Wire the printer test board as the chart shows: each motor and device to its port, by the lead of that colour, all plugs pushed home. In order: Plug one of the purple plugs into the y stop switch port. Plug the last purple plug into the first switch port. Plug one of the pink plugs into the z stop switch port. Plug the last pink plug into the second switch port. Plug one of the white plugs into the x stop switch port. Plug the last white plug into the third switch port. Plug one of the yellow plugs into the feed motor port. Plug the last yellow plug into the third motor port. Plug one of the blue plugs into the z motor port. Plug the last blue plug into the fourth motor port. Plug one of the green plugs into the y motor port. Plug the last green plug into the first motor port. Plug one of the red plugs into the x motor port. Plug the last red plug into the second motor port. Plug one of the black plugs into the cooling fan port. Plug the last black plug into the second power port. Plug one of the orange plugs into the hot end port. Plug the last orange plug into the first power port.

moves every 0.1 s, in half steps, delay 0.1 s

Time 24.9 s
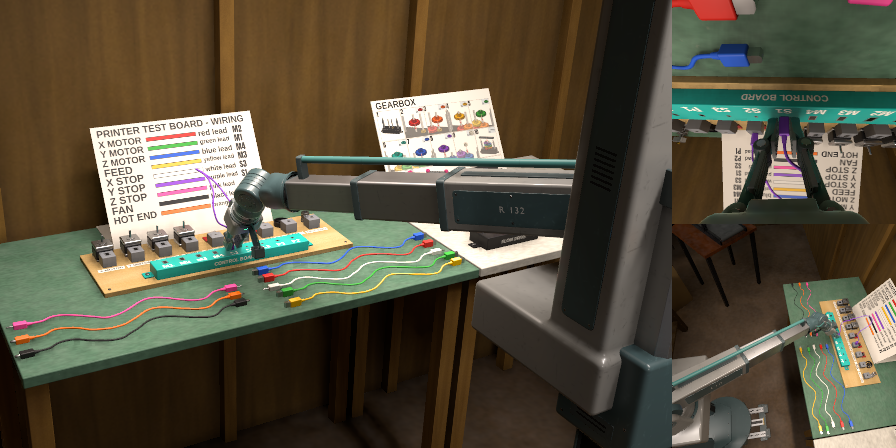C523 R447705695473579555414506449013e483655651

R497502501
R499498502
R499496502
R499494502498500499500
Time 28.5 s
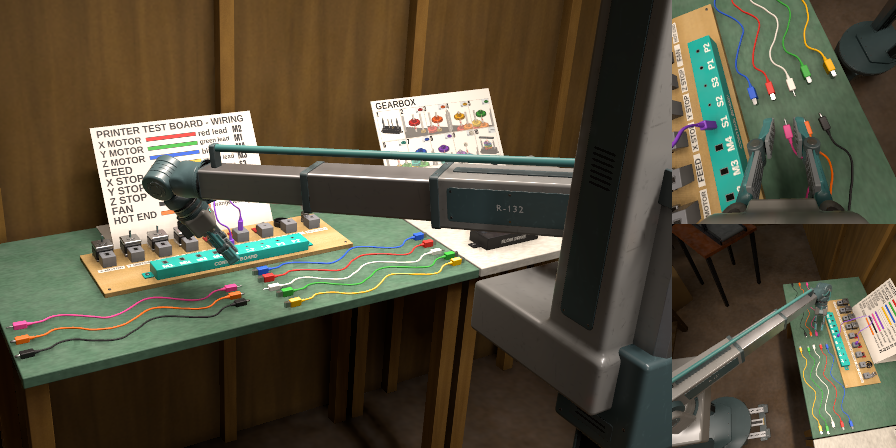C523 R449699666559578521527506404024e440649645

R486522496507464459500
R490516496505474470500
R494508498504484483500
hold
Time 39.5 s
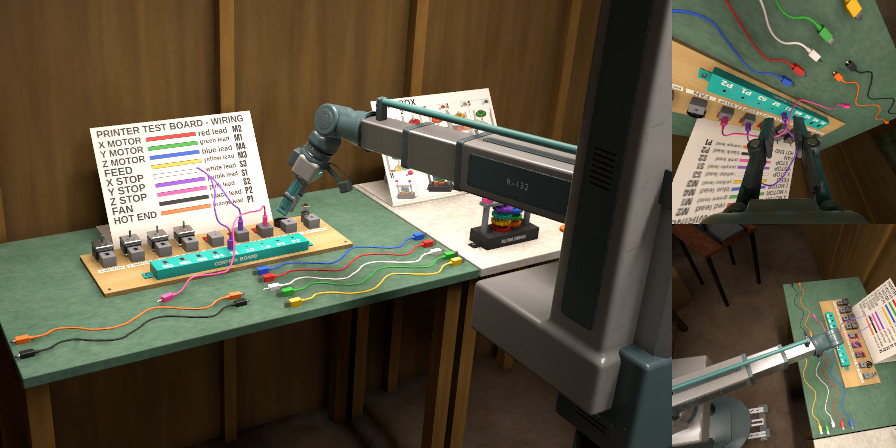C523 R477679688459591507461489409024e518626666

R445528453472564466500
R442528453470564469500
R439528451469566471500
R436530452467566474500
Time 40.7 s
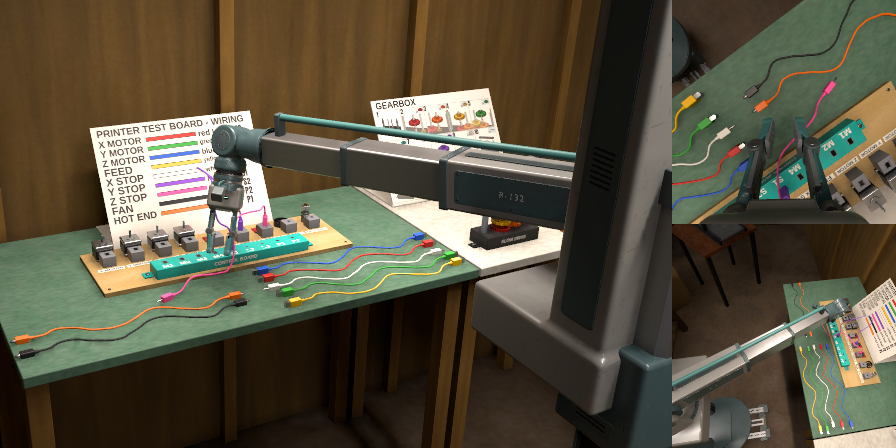C523 R441694663488593466401491511024e469639668

R417530463459564509500
R420528465460562510500
R431524470466554509500
R445518479471544508500
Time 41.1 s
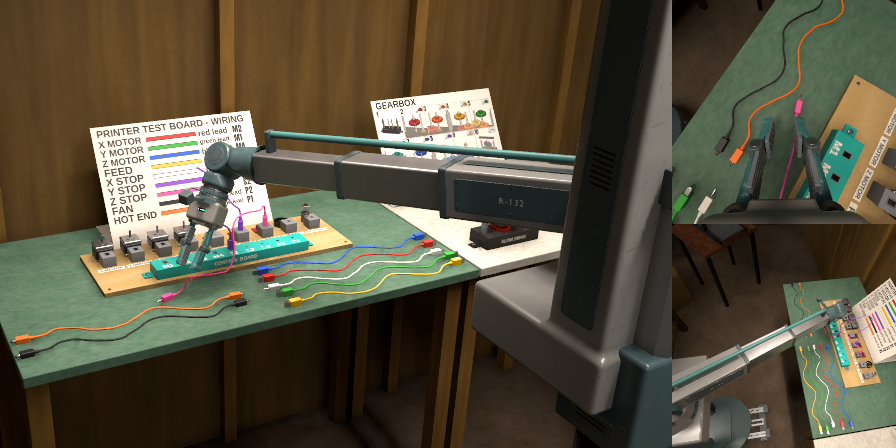C523 R427700656469582452413495549024e465650670

R464512486482528505500
R483506494491514504500
hold
R500500500499502502500
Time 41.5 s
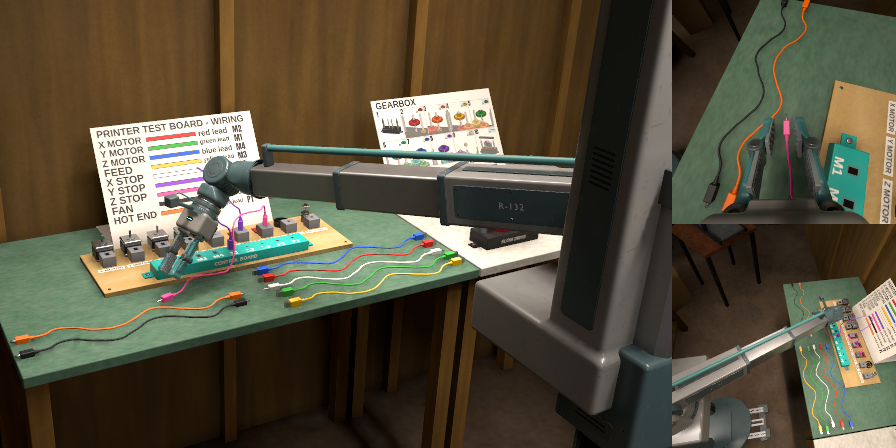C523 R419702653456574450425501566024e464656668

hold
hold
R499516502502502501500
R497532501
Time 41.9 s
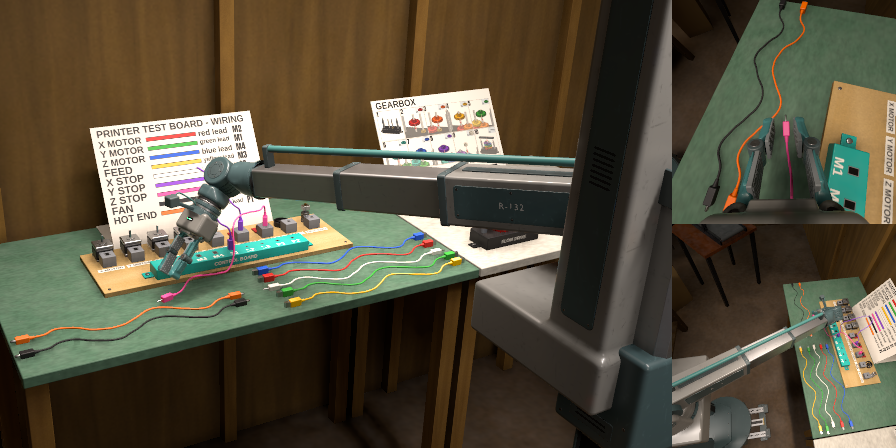C523 R419702653455574450426501567024e465656668

R496550502503504499500
R496556502
R499550502
R500538500
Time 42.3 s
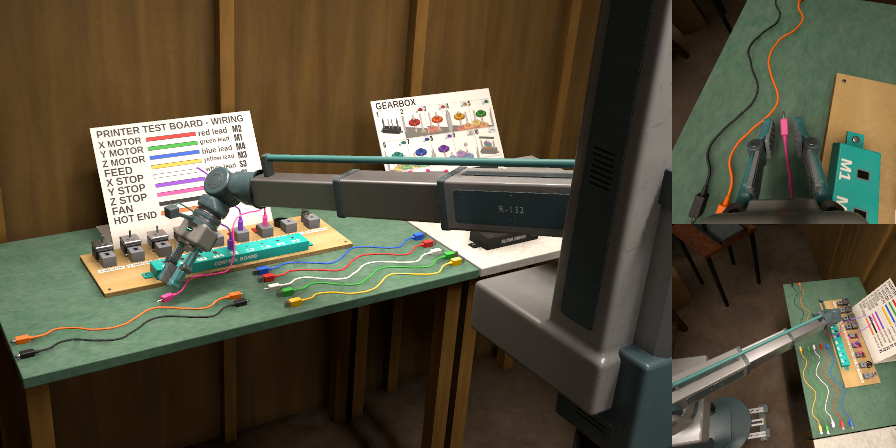C523 R418710654454574451427500568024e465662668

R500524500
hold
hold
hold
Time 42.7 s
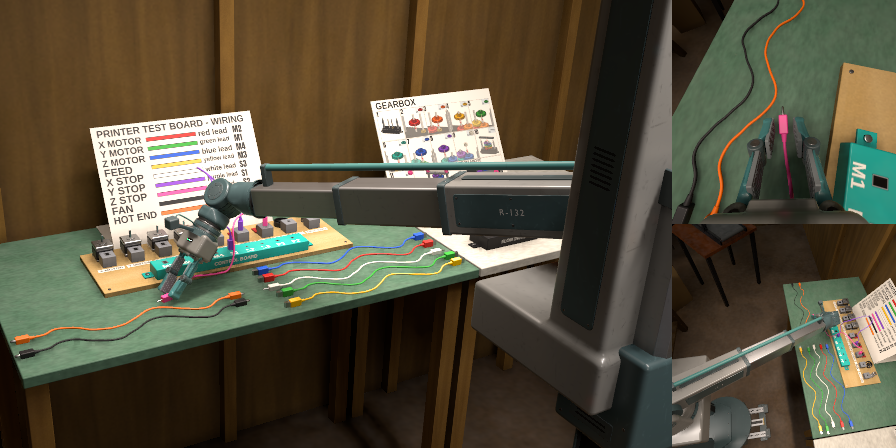C523 R418715654454575451427500568024e465667668

R500498500500500500476
hold
hold
R500500500
hold
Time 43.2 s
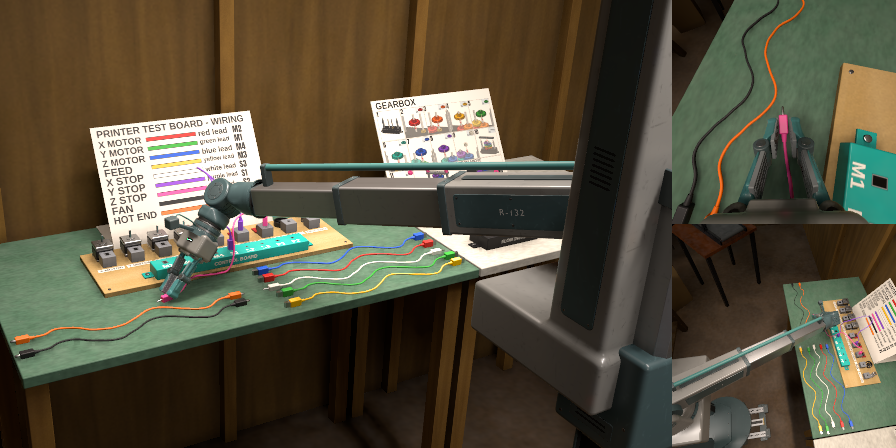C523 R418715654454575451427500568012e465667668

hold
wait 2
R504478500
R513458501503494499500
R550446508511476498500
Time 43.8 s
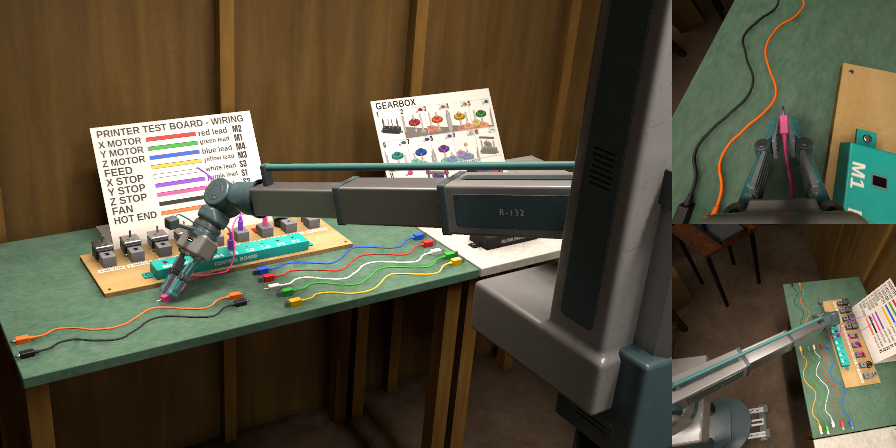C523 R418714654454575451427500568011e465666668

R587452516521454497500
R617460521528440494500
R630462524530432493500
R634464524530430493500
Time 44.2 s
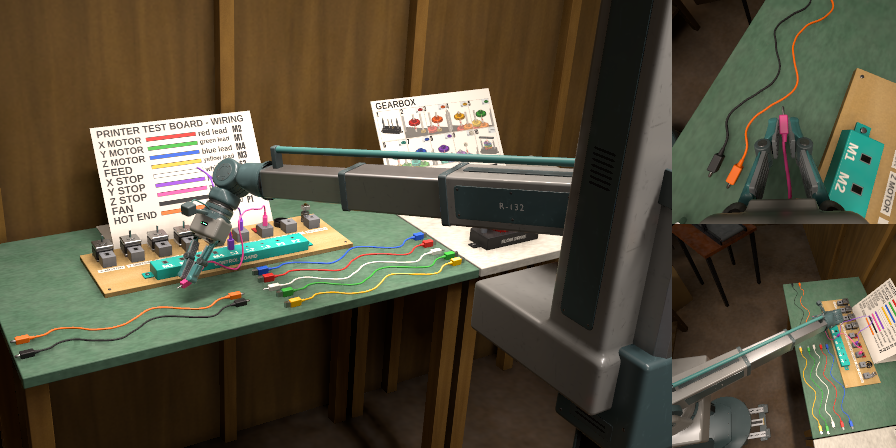C523 R431705656466580451414495551011e470655670

R636464525531430492500
R636466525531430492500
R633466526531430492500
R619468529537432495500
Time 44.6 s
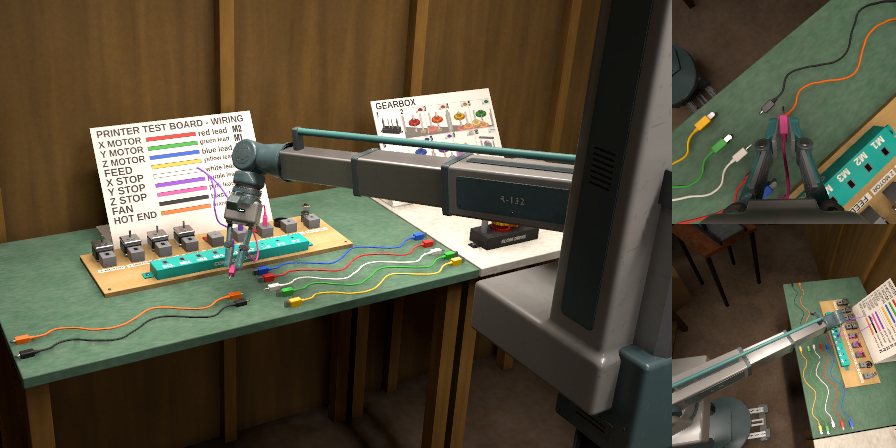C523 R455699660489590458401492510011e481645669

R601474536544438498500
R566480542553450506500
R531488548562462514500
R498494551567472521500
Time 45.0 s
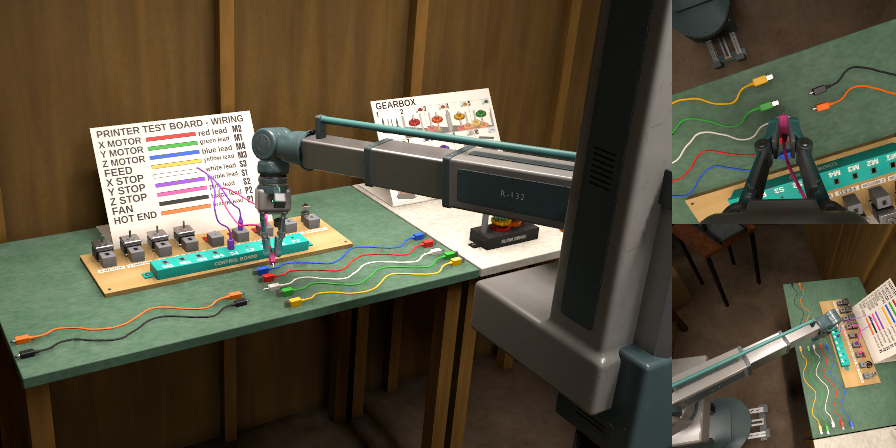C523 R473694666502598480404496471011e492636662

R479498555570478528500
R466500557570482531500
R461504561571484534500
R453508570570486535500
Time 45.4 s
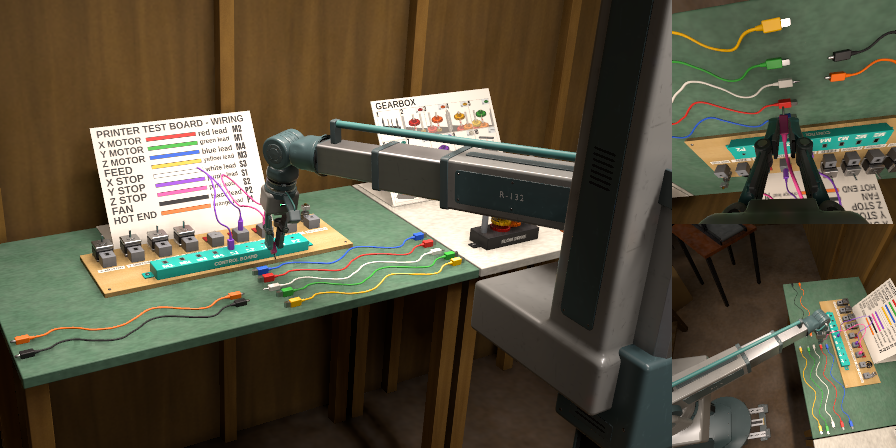C523 R471693675488597520410498456011e499636650

R447514580566488535500
R442522587553492532500
R441528588538494526500
R451526576521498516500
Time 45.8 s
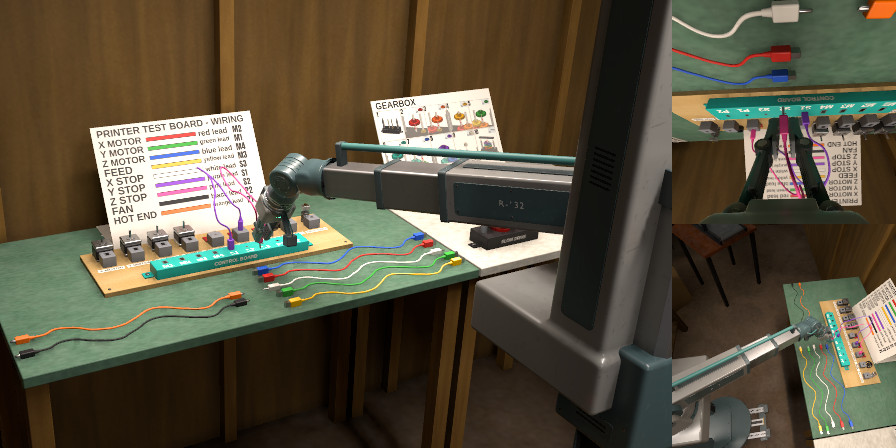C523 R463696689468579553414499449011e502647645

R465518558
R478508534
hold
hold
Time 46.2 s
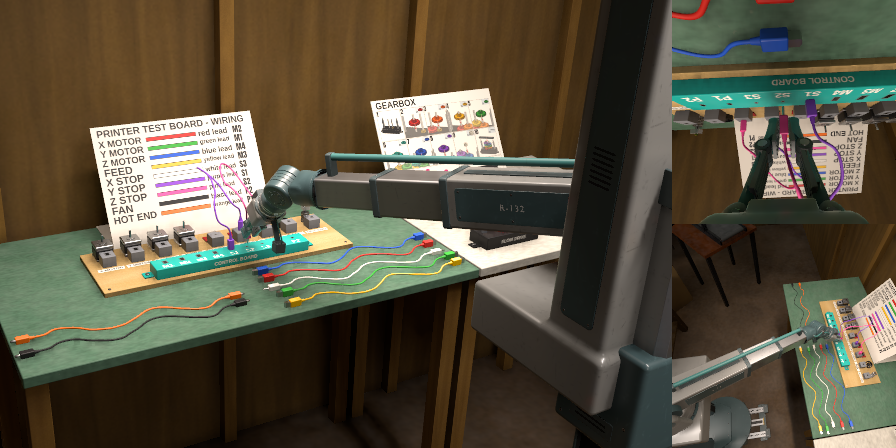C523 R456699700462571559415498448011e498653652

hold
hold
R498508499501500503500
R498516499
R498520499
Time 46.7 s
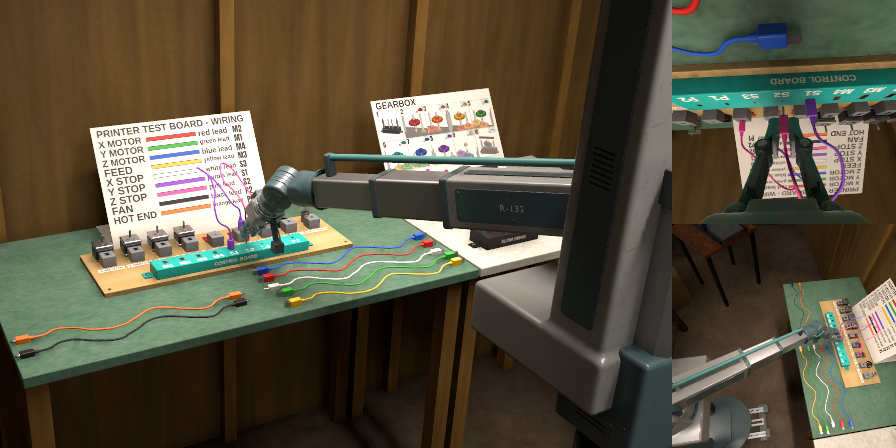C523 R456700700462571559415497448011e497654652

R500518500
R500512500
hold
hold
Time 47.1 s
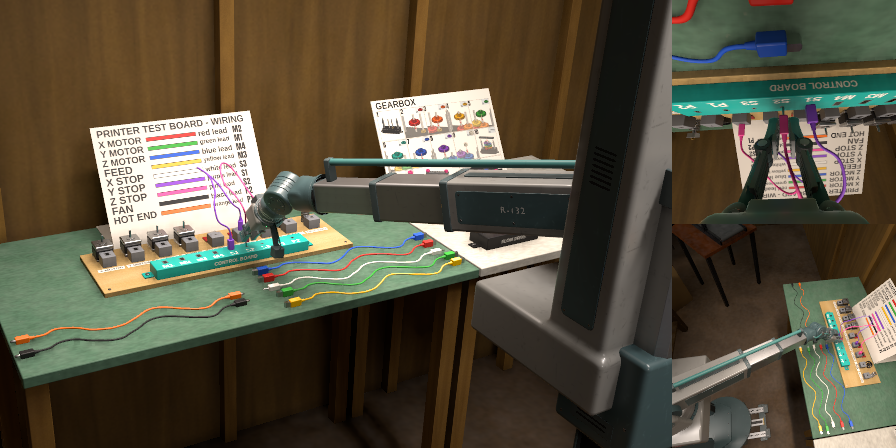C523 R456702700461570560415497448011e498657652

hold
hold
R497512501
R497520501
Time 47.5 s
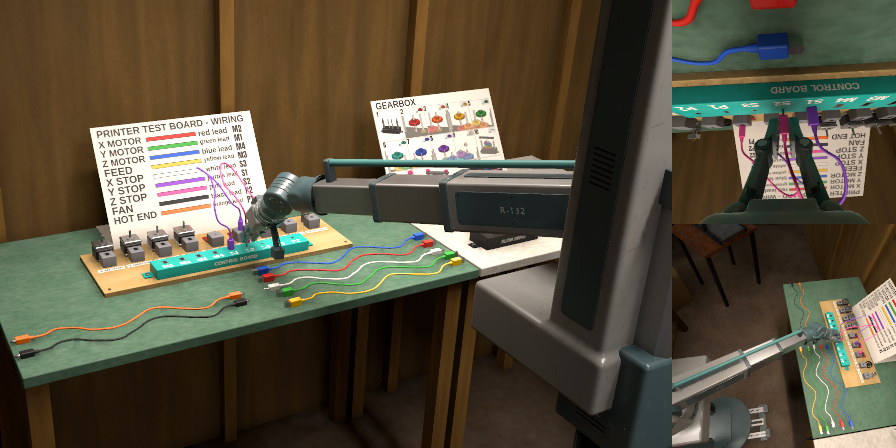C523 R456703700462570560414497448011e497657652

R497526501
R497528501
R497526501
R497520501
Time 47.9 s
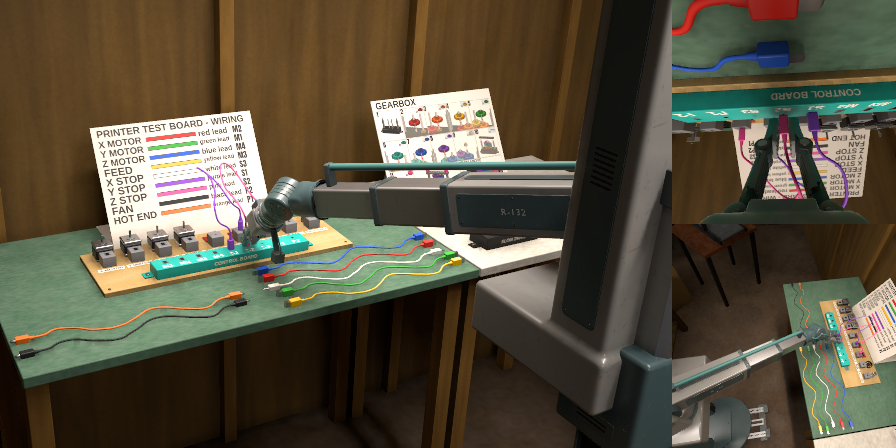C523 R456705700461570560415497448011e498659652

R497510501
R496504502
R496500502
R496498502
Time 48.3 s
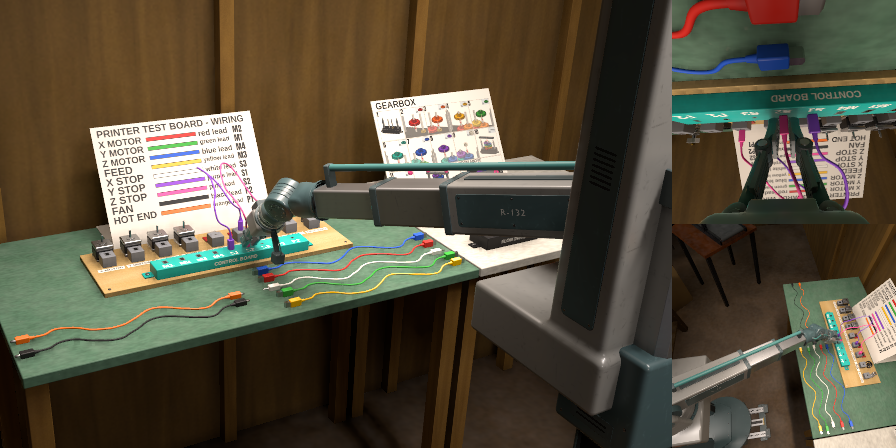C523 R456705700461570560415497448011e498660652

R497496501
hold
hold
R497498501500498500514
R497498501500498500508
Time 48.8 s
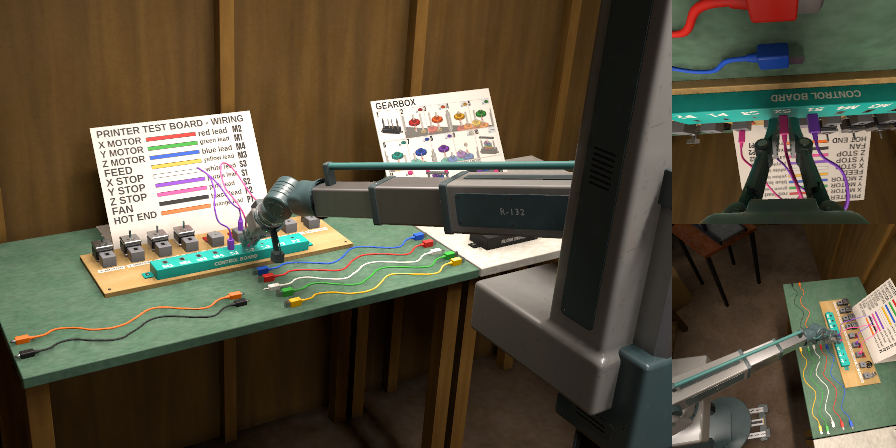C523 R456705700462571559414497448011e497659652

hold
hold
hold
hold
